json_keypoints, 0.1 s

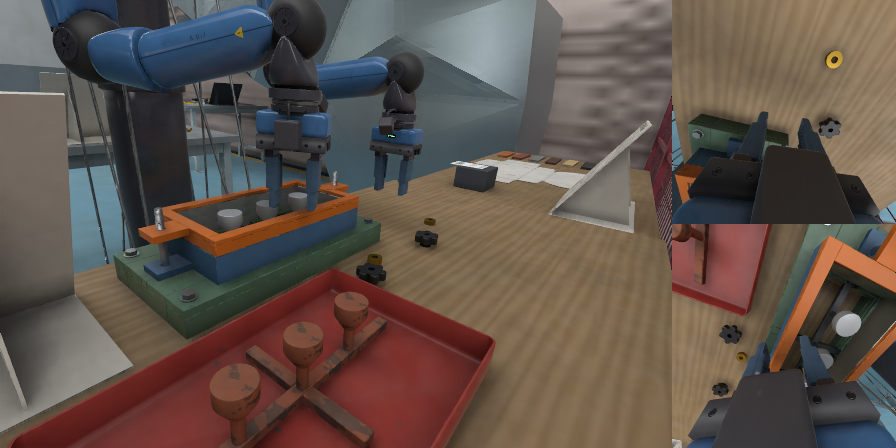R 429 -93 127, 0 -1 -100, -89 -46 1, 45. L 445 204 94, 0 0 -100, 100 1 0, 45. Base. Camera 754 -464 279, -52 78 -36, 82 57 5
{"right": {"points": [429.7, -91.9, 247.3, 458.2, -77.8, 127.2, 400.7, -107.7, 127.5]}, "left": {"points": [445.4, 204.1, 214.1, 477.6, 203.8, 94.0, 412.7, 203.4, 94.2]}, "base": [0.0, 0.0, 0.000]}

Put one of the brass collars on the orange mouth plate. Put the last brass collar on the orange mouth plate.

{"right": {"points": [453.6, -51.4, 249.7, 480.8, -33.2, 129.8, 428.2, -71.3, 129.7]}, "left": {"points": [471.7, 239.8, 190.0, 503.9, 241.1, 69.9, 439.0, 238.4, 70.1]}, "base": [0.1, 0.0, 0.000]}
